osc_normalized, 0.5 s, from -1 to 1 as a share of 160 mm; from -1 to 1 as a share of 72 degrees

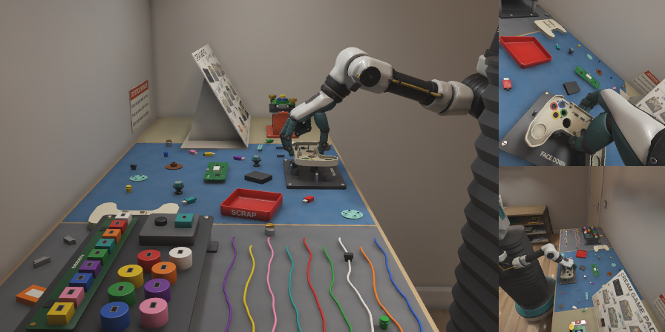R 446 -296 61, 0 0 -100, 98 -17 0, 52, tips 15 13 125, 24 80 125, 6 80 125, -10 42 56, -22 41 51. Base. Camera 735 748 372, -14 -94 -31, -99 15 0

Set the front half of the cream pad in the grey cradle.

[0.003, -0.002, -0.002, 0.000, 0.000, 0.000, 0.22, 0.000, 0.000, 0.000, 0.000, 0.000, 0.000, 0.000, 0.000, 0.000, 0.000, 0.000, 0.000, 0.000, 0.000, 0.000, 0.001, -0.003, -0.006]
